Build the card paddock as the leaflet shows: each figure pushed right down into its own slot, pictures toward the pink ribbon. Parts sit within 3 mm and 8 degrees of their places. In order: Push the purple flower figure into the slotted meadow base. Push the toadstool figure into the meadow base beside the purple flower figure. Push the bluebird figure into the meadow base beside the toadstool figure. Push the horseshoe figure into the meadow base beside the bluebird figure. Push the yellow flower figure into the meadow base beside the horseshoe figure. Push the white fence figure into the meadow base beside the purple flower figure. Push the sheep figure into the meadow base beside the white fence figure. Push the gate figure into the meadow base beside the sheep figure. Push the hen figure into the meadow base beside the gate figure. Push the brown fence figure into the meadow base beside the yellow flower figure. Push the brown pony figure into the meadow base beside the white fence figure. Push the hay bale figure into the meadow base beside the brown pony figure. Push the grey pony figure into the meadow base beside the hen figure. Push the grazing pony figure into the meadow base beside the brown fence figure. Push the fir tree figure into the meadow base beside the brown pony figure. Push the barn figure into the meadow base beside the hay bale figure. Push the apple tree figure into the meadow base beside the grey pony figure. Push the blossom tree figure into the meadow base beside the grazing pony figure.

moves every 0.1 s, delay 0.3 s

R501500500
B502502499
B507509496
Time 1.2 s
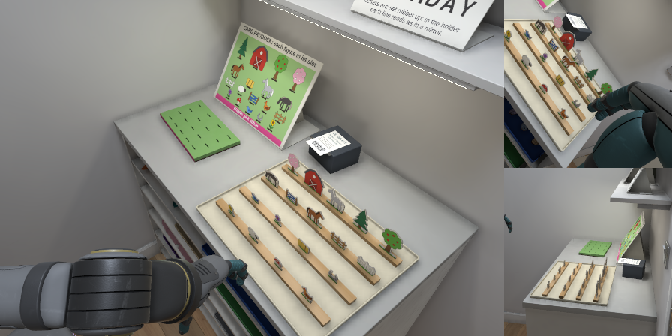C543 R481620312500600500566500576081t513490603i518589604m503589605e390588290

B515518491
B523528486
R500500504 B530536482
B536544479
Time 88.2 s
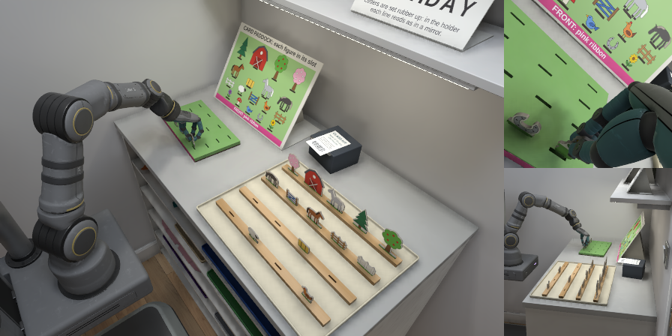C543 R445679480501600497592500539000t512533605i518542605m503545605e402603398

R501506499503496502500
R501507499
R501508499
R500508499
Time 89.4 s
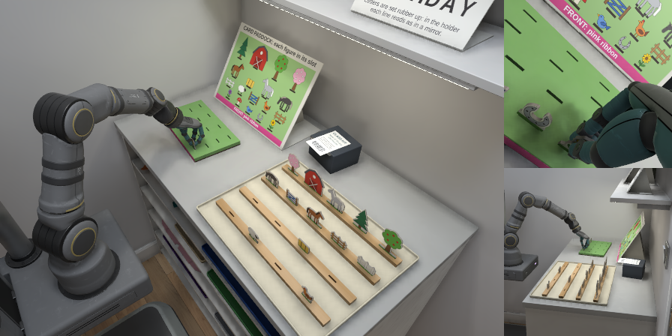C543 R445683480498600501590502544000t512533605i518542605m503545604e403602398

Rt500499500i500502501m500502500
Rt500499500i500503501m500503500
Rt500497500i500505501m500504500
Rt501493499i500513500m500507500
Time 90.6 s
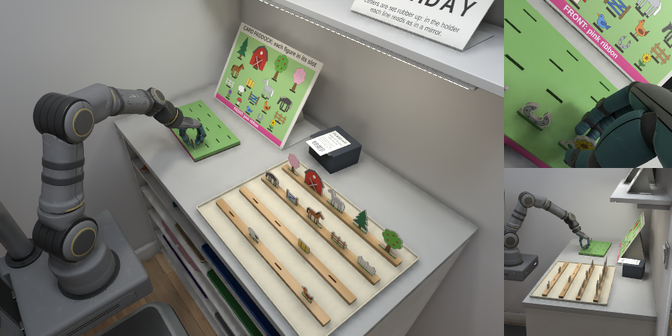C543 R445683480498600501590502544015t513525604i518554605m503553605e403602397

R512475489500499500500
R525479478500499499500
R537484468500498499500
R547488459500498499500
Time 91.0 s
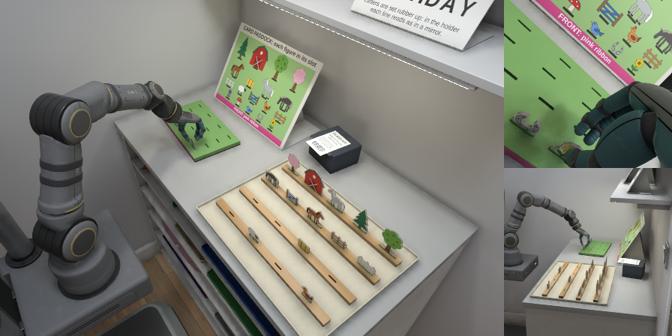C543 R445677480498600501590502544015t513525604i518553606m503553605e402601395

R551489455500498499500
R553489453500498499500
R553489453501498499500
R553489453501498499500
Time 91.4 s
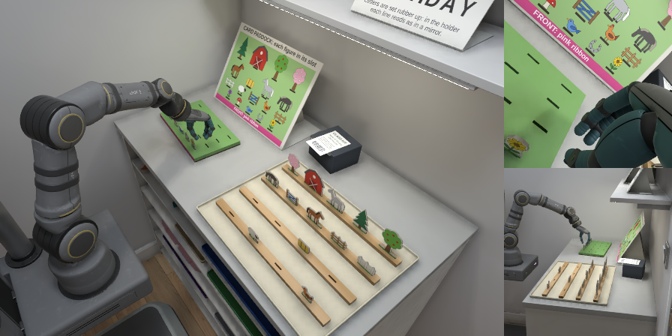C543 R455671471499600501589501546015t513525604i518553606m503553605e402599389

R552489452501498498500
R551489451500498498500
R550489450500498498500
R549490449500498499500
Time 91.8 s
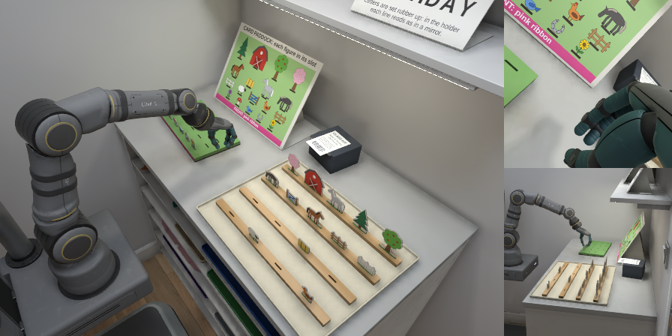C543 R473668456499600502588500548015t513525604i518553606m503553605e403598383

R547490448500497499500
R546491446500497499500
R544494444500497498500
R542496443
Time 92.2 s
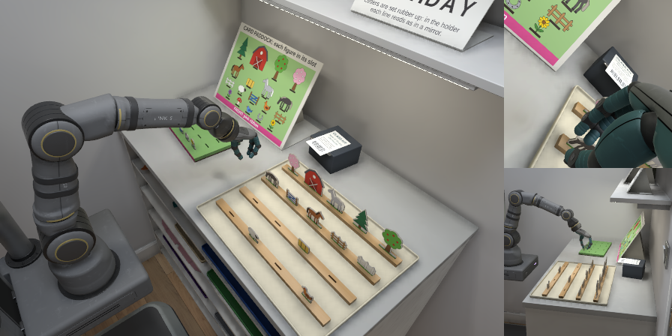C543 R491664440501600503586498550015t513525604i518553606m503553605e406598381

R540499442501498498500
R539500441501498498500
R538501440501498498500
R536500439500498498500
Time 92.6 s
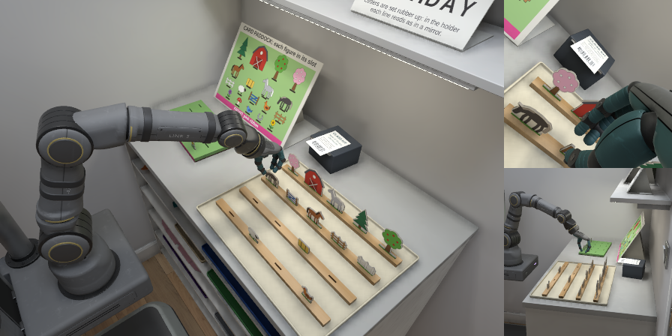C543 R506662421502600503585496553015t513525604i518553606m503553605e412600379

R534500438500498499500
R533500437500498499500
R532501437501498499500
R532501437501498498500
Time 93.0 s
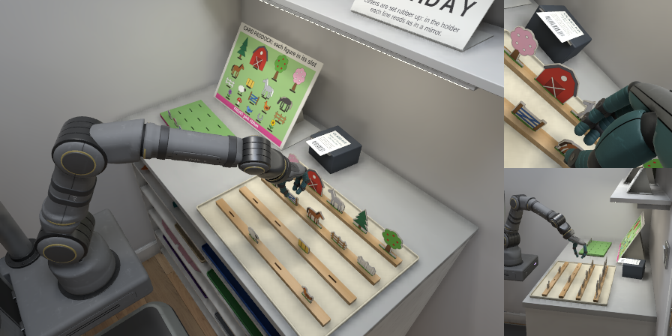C543 R521662399504600504583494555015t513525604i518553606m503553605e423604373

R531501438500498498500
R529501443500498498500
R525501451500498499500
R518503464
